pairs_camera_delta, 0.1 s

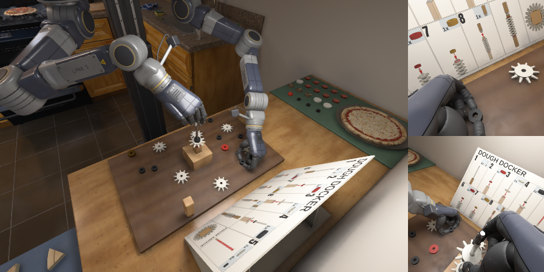R -23 -55 544, 22 43 87, 77 47 -43, 17, tips 16 25 124, 15 67 125, 7 45 62, -11 43 56, -22 42 51. L 143 106 692, -38 75 54, -42 -66 62, 8, tips 18 -29 107, 18 -61 108, 6 -43 74, -10 -40 66, -21 -39 59. Base. Camera 584, 2 -69 -72

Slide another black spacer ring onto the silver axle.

R: position x=+0 y=+23 z=+24 rotation rx=+0.0 ry=+0.1 rz=+0.0 grip=-15 thumb thumb_x=+0 thumb_y=+12 thumb_z=-3 index index_x=+2 index_y=-12 index_z=-3 middle middle_x=+0 middle_y=-1 middle_z=+1 ring ring_x=+0 ring_y=+0 ring_z=+0 little little_x=+0 little_y=+0 little_z=+0 | L: position x=-1 y=-4 z=-3 grip=-6 thumb thumb_x=+0 thumb_y=-4 thumb_z=-2 index index_x=+1 index_y=+5 index_z=-3 middle middle_x=+0 middle_y=+0 middle_z=-3 ring ring_x=+0 ring_y=+0 ring_z=-3 little little_x=+0 little_y=+0 little_z=-2 | base forward=+0 left=+0 turn_left=+0.0
